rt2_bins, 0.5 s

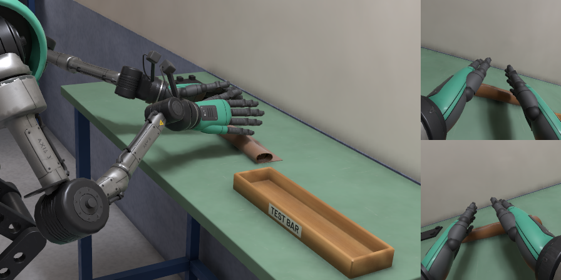R 571 -54 923, 44 74 -51, 90 -40 18, 29, tips 56 104 74, 27 143 97, 4 153 102, -18 145 98, -40 123 85. L 578 -61 924, 39 -77 -51, -92 -35 -19, 30, tips 55 -104 75, 27 -143 96, 4 -153 102, -18 -145 98, -39 -121 88. Base. Camera -148 -1313 1427, 46 81 -36, 88 -48 5

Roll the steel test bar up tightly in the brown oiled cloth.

0 123 128 125 128 128 128 177 128 128 128 128 128 128 128 128 128 128 128 128 128 128 128 122 129 125 128 128 128 175 128 128 128 128 128 128 128 128 128 128 128 128 128 128 128 128 128 128
